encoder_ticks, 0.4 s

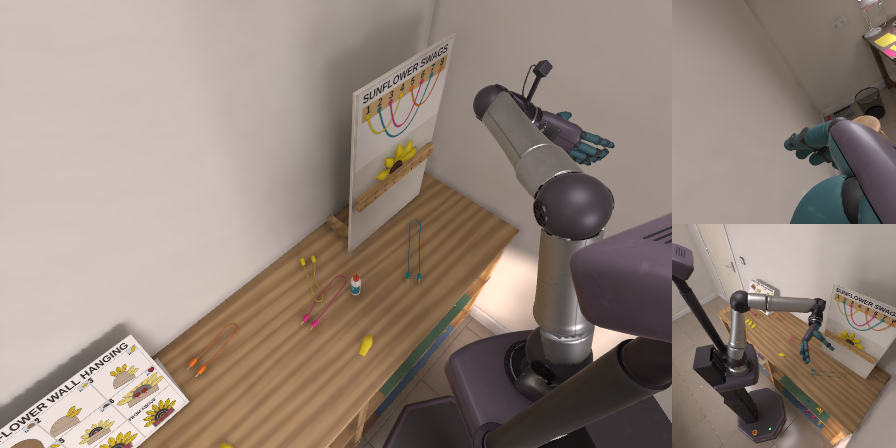R joints -28 22 -37 83 124 -101 4, 459 -210 1519, 24 -91 -35, -97 -24 -4, 96, tips 15 -12 123, 21 106 124, 4 106 125, -13 107 122, -28 104 102. Torso joints 905. Base. Camera -129 483 2096, 60 -12 -79, -20 -98 -1
1728,2299,1632,2987,3455,897,2097,96,15,-12,123,21,106,124,4,106,125,-13,107,122,-28,104,102,905,0,0,2048

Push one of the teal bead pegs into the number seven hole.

1730,2302,1634,2993,3457,900,2103,96,15,-12,123,21,106,124,4,106,125,-13,107,122,-28,104,102,897,0,0,2048
